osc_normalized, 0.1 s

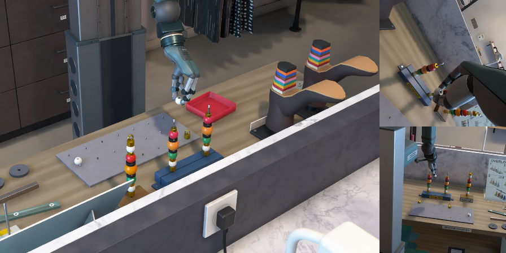R 565 -76 189, 7 -29 -95, 97 23 0, 6, tips 15 32 124, 16 62 125, 7 44 63. Base. Camera 1838 -828 1048, -72 44 -54, 50 86 4

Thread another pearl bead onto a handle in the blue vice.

[0.092, 0.071, 0.043, 0.006, -0.003, 0.034, 1.00, 0.000, 0.000, 0.000, 0.000, 0.000, 0.000, 0.000, 0.000, 0.000, 0.000, 0.000, 0.000]
